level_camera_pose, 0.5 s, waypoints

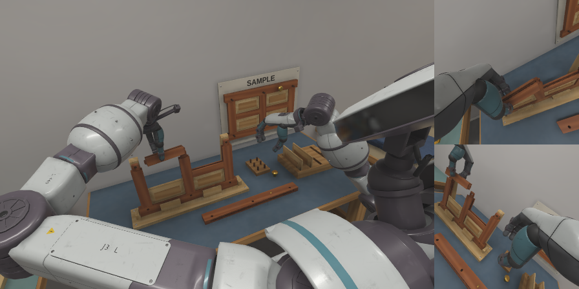R 164 506 863, -23 95 20, -65 -30 70, 50, tips 21 23 153, 34 93 155, 9 93 154. L -263 489 807, 7 99 -9, 45 -12 -88, 17, tips 22 -38 153, 33 -76 154, 10 -75 154. Base. Camera 1610, -4 50 87, 100 9 0
R541627466477595520435470570050t500500500i500500500m500500500 L434622452507599491545488412017t500500500i500500500m500500500 B500500500

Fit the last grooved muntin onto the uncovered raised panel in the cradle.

R560620481498600502436498577051i500499500m500499500 L426620459500600500537500407002t502483495i499509497m499508497
